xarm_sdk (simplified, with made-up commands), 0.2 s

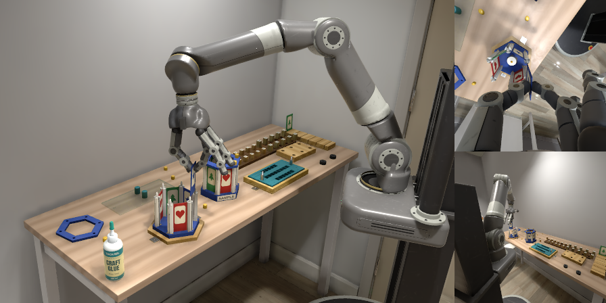R 586 231 218, -13 6 -99, -99 -10 12, 0, tips 0 -11 176, 30 103 173, 0 9 178, -30 95 176. Base. Camera 173 1352 788, 25 -88 -40, -96 -29 4
arm.set_servo_cartesian([585.8, 231.3, 218.2, 172.8, 4.2, -84.7])
arm.set_gripper_position(0)
arm.move_thumb(0.0, -11.0, 175.5)
arm.move_index(30.3, 103.3, 173.0)
arm.move_middle(0.0, 9.2, 177.6)
arm.move_ring(-30.3, 94.8, 176.3)
base.move(0.0, 0.0, 0.0)

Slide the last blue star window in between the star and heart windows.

arm.set_servo_cartesian([585.7, 232.4, 213.1, 172.9, 4.3, -84.7])
arm.move_thumb(0.0, -4.2, 172.6)
arm.move_index(30.3, 103.2, 173.1)
arm.move_middle(0.0, -2.4, 172.8)
arm.move_ring(-30.3, 94.8, 176.4)
base.move(0.2, 0.0, 0.0)
